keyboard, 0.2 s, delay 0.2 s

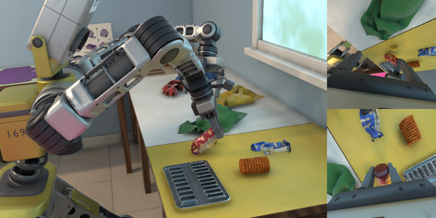R 138 438 950, 35 94 -5, -14 0 -99, 37. L 101 359 1105, -23 90 -36, 84 0 -55, 110. Base. Camera 514, -3 35 94, 100 7 0

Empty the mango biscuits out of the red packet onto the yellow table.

R> d15 r10 s3 k1 l4 x4
